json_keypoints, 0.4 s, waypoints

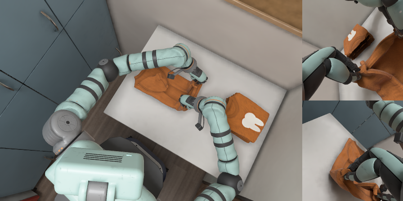R 455 -2 111, 2 -1 -100, -4 100 -1, 0, tips 11 29 106, 17 41 105, 3 42 105. L 576 19 111, 10 -10 -99, -23 97 -12, 0, tips 12 -28 105, 18 -39 104, 3 -38 105. Base. Camera 189 -42 1146, 18 15 -97, 66 -75 0
{"right": {"points": [452.8, -0.9, 231.3, 455.0, -12.0, 111.4, 454.1, 8.0, 111.3], "thumb": [11.4, 29.2, 105.8], "index": [16.9, 41.3, 105.1], "middle": [3.1, 42.3, 105.1]}, "left": {"points": [564.4, 30.2, 230.0, 574.2, 28.5, 110.0, 578.7, 9.1, 112.3], "thumb": [12.2, -28.0, 104.8], "index": [18.2, -38.7, 104.4], "middle": [2.6, -38.4, 104.5]}, "base": [0.0, 0.0, 0.000]}

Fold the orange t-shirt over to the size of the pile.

{"right": {"points": [440.5, 45.6, 247.7, 447.3, 32.9, 128.1, 446.6, 52.9, 127.6], "thumb": [14.2, 52.5, 97.0], "index": [16.3, 29.4, 100.2], "middle": [3.7, 37.3, 102.6]}, "left": {"points": [556.4, 82.5, 244.8, 566.5, 74.5, 125.0, 571.1, 54.8, 128.5], "thumb": [14.1, -46.0, 98.6], "index": [15.9, -27.5, 99.6], "middle": [3.8, -33.8, 101.9]}, "base": [0.0, 0.1, 0.000]}
